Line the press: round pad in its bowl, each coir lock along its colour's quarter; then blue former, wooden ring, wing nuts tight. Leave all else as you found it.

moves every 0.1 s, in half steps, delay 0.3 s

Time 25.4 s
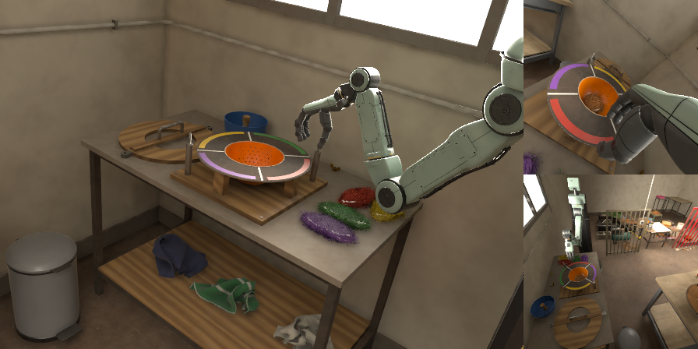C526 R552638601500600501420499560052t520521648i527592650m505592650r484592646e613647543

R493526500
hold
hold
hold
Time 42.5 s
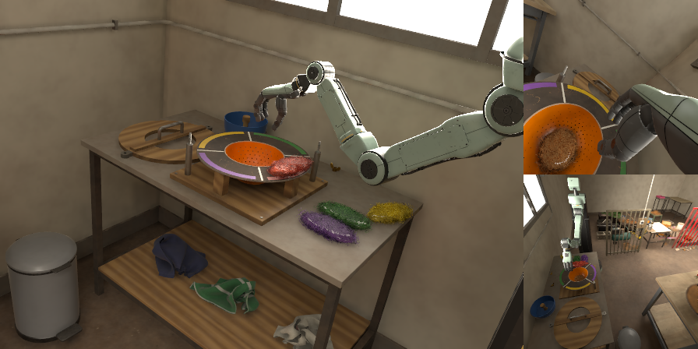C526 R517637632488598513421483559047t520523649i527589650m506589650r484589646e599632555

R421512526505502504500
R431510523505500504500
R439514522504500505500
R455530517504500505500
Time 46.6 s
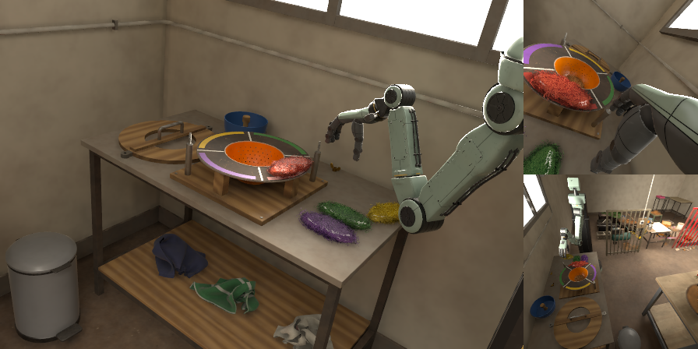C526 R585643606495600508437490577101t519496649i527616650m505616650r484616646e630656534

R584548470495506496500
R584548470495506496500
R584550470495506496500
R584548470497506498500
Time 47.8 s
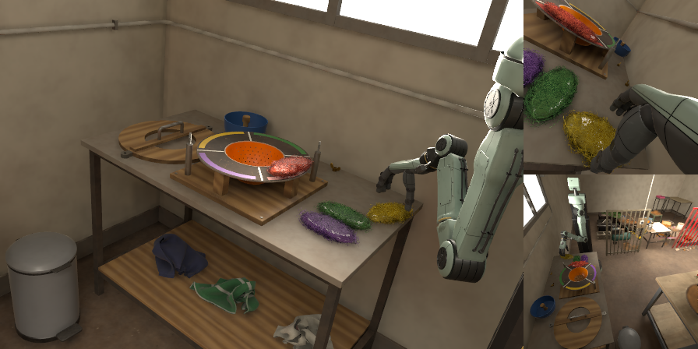C526 R629673590499600501445498583101t519496649i527616650m505616650r484616646e647664495

hold
hold
R498498499
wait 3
R502528501
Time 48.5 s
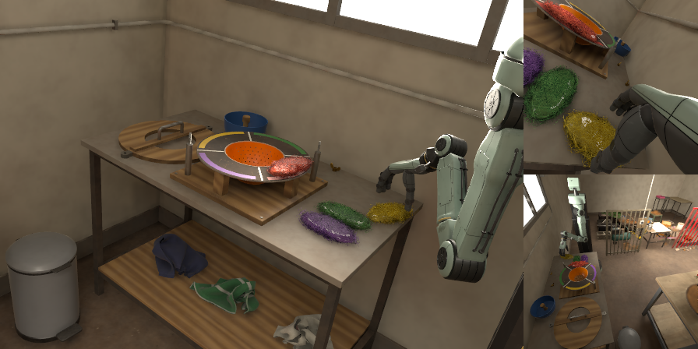C526 R629673589500600501445499583101t519496649i527616650m505616650r484616646e647664495

R503554502
R502556501
R502546501
R500534500
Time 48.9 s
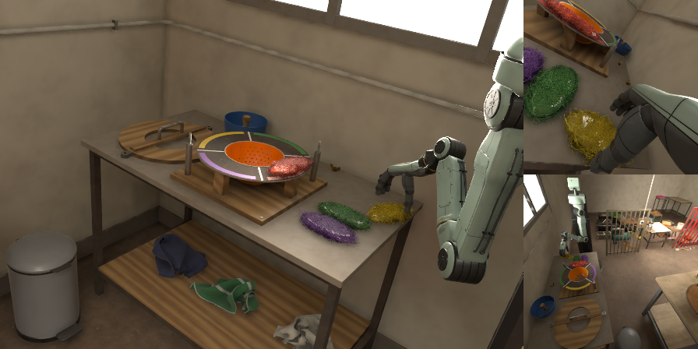C526 R629677590500600501445499583101t519496649i527616650m505616650r484616646e647664494

R500520500
R501510498
hold
hold
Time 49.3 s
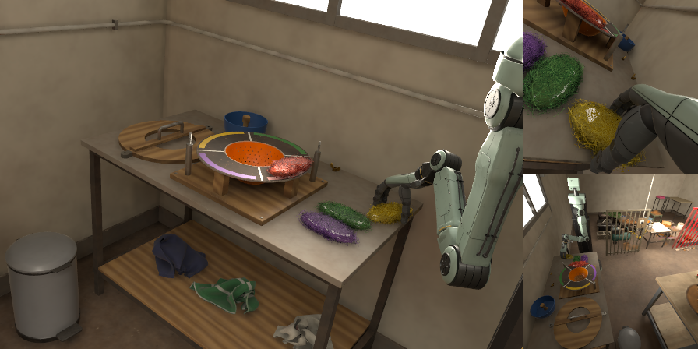C526 R630686590500600501445499583101t519496649i527616650m505616650r484616646e647664488

Ri500498500m500499500r500499500
Rt500504500i500495500m500495500r500496500
Rt500507500i500492500m500492500r500492500
Rt500510500i500490500m500489500r500490500
Rt500510500i500489500m500488500r500489500
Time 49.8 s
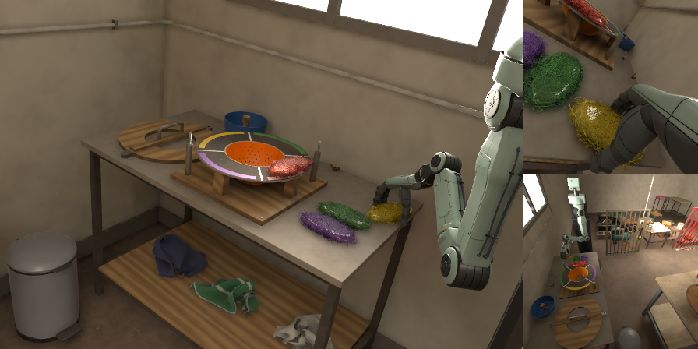C526 R630687590500600502445498583100t519496649i527615650m505616650r484616646e647664487

Rt500510500i500489500m500488500r500489500
Rt500498500i500495500m500490500r500495500
Ri500495500m500495500r500496500
Rt500501500i500499500m499500500r500496500
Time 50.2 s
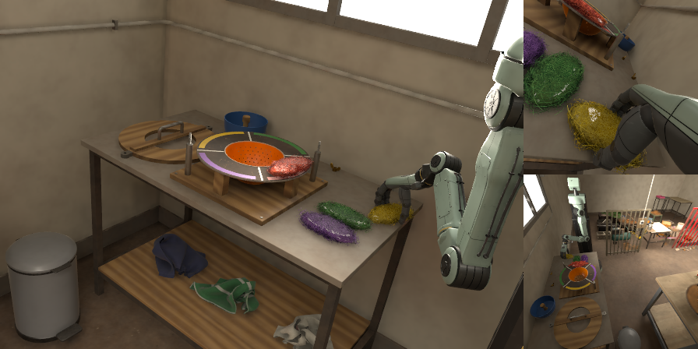C526 R630687590500600502445498583080t520505649i527603650m506605650r484604646e647664487

Rt500507500i500496500m500500499r500495500
Rt500513500i500495500m500499500
Rt500514500i500493500m500497500r500497500
Rt501514500i500493500m500497500
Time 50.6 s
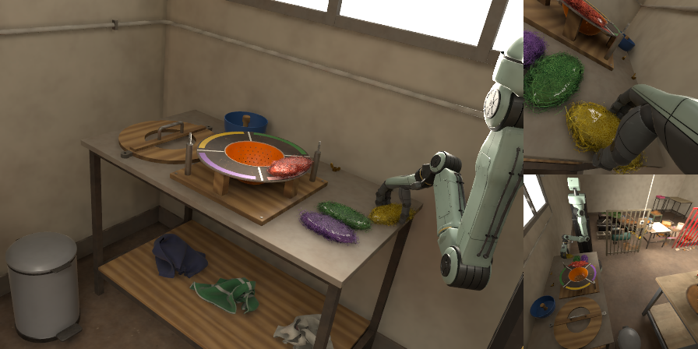C526 R630687590500600502445498583075t520504649i527598650m505599650r484597646e647664487

Rt501515499i500493499m500497499r500497500
Ri500494499m500497499r500497500
Rt501516499i500494499m500497499r500497500
R496500505t501517499i500495499m500496500r500497500
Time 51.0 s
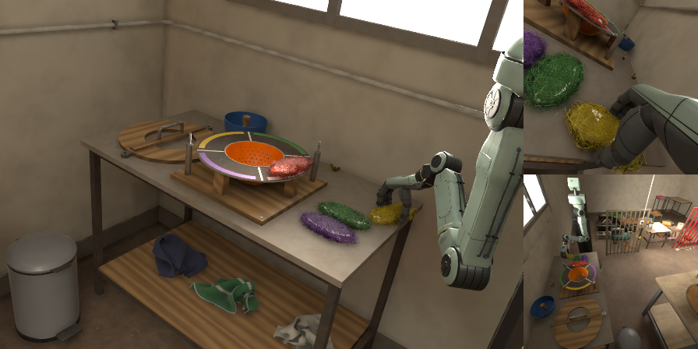C526 R630687589499600502445498583070t519506649i527594650m505596650r484594646e647664487

Rt501519499i500494499m500496500r500497500
Rt501521499i500494500m500496500
Rt502522499i500495500m500497500r500497500
Ri500496500m500497500
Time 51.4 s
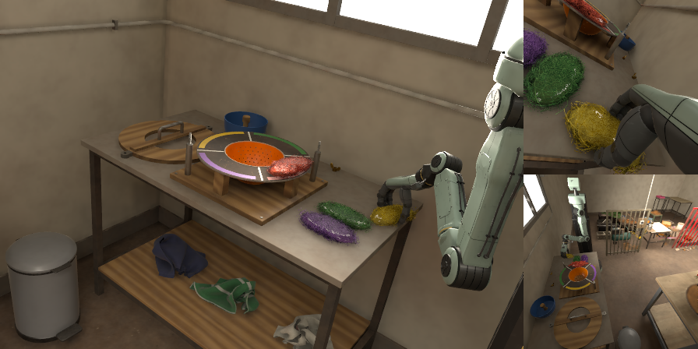C526 R630687589500600501445499583064t519507648i527588649m505592649r484590646e647664487

Rt502523498i500496499r500498500
Rt502521499i500497500r500498500
Rt501518499i500499500
R497500508502502501500t501514500i500501501r500497500
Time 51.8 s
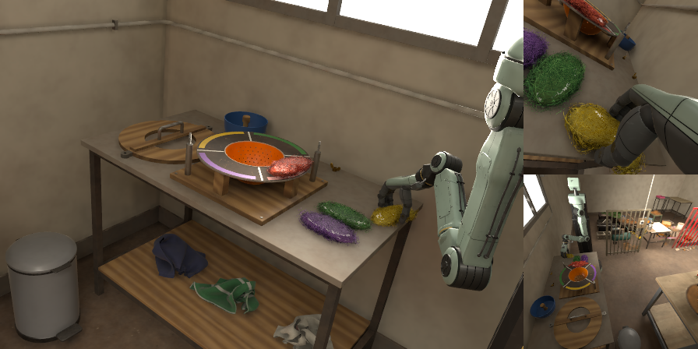C526 R630687589500600501445499583059t519508649i527584649m505588649r484587646e647664487

R498498506t501513500i500502501m500500501
R498494506t501512500i500503501
R498490506
R498488503t501507499i500499500m500498500r500497500
R496484502t500504500m500497500r500496500
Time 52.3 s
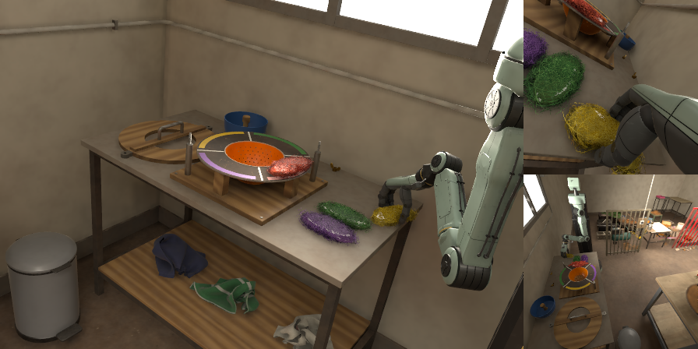C526 R630687589500600501445499584057t518509649i527582649m505588649r484584646e647664487

R492480504
R487476510i500498500r500497500
R482472514m500498500r500497500
R479470515i500498500
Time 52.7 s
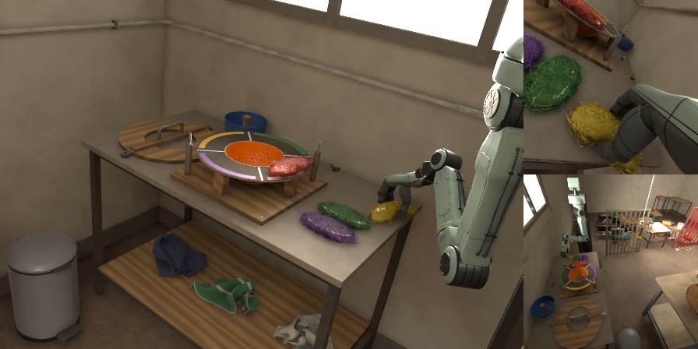C526 R629684590500600501445499584046t520520648i527584650m505586650r484582646e647664489

R477468518m500498500r500498500
R478470516t500502500i500498500r500498500
R482476514
R488486509m500499500
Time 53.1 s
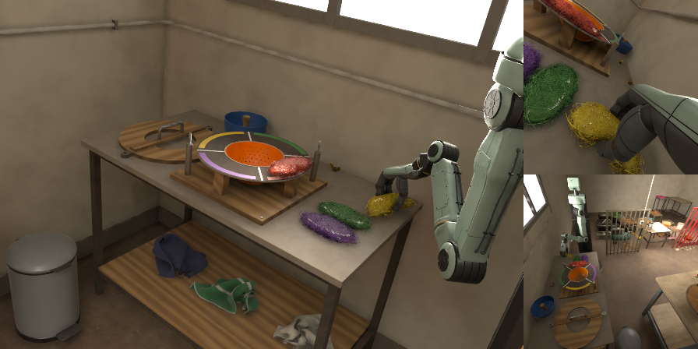C526 R626678592500600501445499584043t520521649i527582650m505584650r484579646e647664495

Rt500502500i500498500r500498499
Rm500498500
Rt500502500
Rt500503500i500498500r500499500
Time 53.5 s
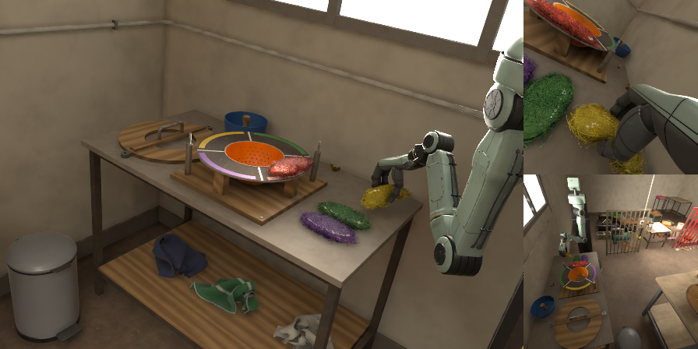C526 R622673596500600501445499584041t520522649i527581650m505583650r484577646e647664501

Rm500499500r500499500
Rm500499500r500498500
Rt500503499i500498500m500498500
hold
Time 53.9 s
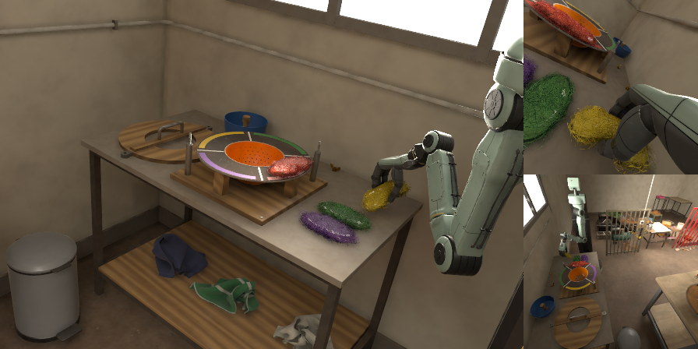C526 R622673596500600501445499584039t520523649i527580650m505581650r484575645e647664501

Ri500498500r500499500
Rm500499500
R498498499
R485480504500498500500
R467458511502496501500i500498500r500499500
R453438517503496502500
R444426518503494502500t499501500
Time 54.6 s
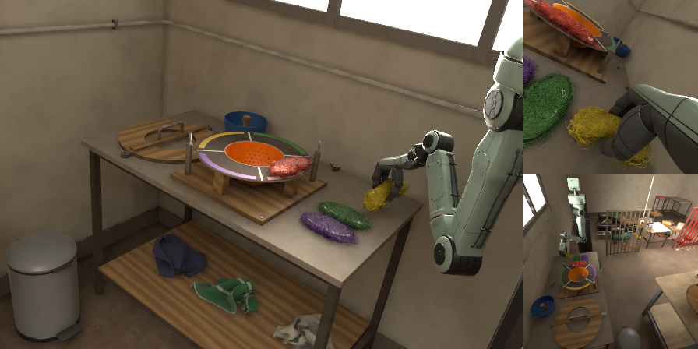C526 R622673595500600501445499584034t520526648i527578650m505579650r484573645e647664501

R441422519504494501500t499502500m500499500
R440422520503494502500
R439420519503494502500t500502500r500499500
R439420519503494502500i500498499m500499500
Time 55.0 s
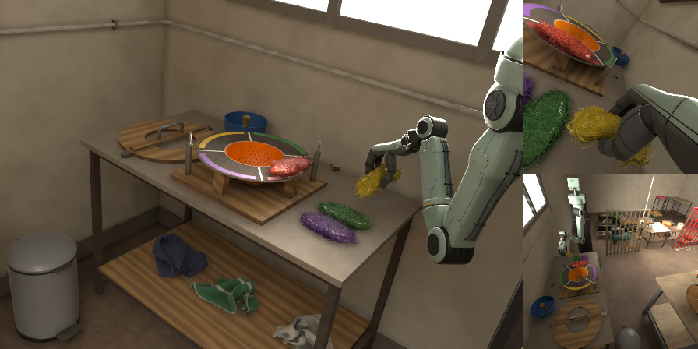C526 R612661599499600503442496582033t520526648i527577650m506579650r484572645e645663513

R439424519506494505500t500502500
R436428520510494507500
R426438522508494506500
R418452526503494502500
